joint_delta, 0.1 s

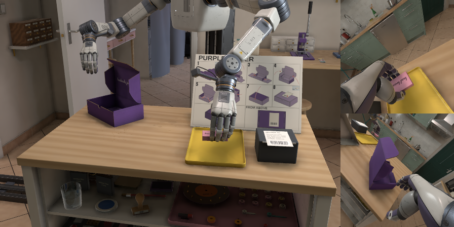R joints 43 37 -49 92 78 -57 -27, 568 -97 163, 1 18 -98, 47 87 17, 78, tips 15 0 124, 21 93 125, 4 93 125, -12 94 122, -28 95 107. L joints 54 80 -87 74 54 -31 73, 491 665 88, 7 -8 -99, -66 -75 1, 39, tips 16 -18 124, 21 -73 126, 4 -72 125, -13 -72 122, -27 -70 109. Torso joints 799. Base. Camera 1188 1451 541, -52 -78 -34, -83 56 -1

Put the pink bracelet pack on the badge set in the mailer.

R500500500499500500500501t500500500i499501500m500500500r500500500l500500500 L520525511549543508389485t501485497i500508498m500506499r500502499l500500500 B500500500
